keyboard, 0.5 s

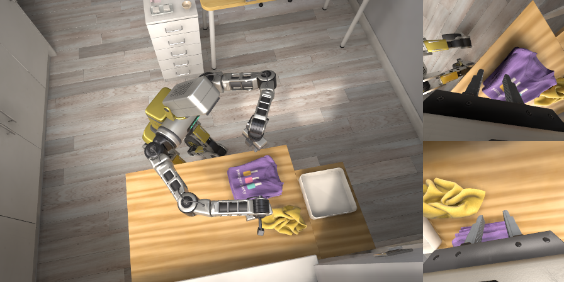R 144 1333 217, 0 100 1, -97 0 -24, 41. L 145 1294 541, -1 100 0, 65 0 -76, 43. Base. Camera 1459, -4 91 40, 100 4 0

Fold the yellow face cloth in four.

R> d33 f68 s18 q5 x1
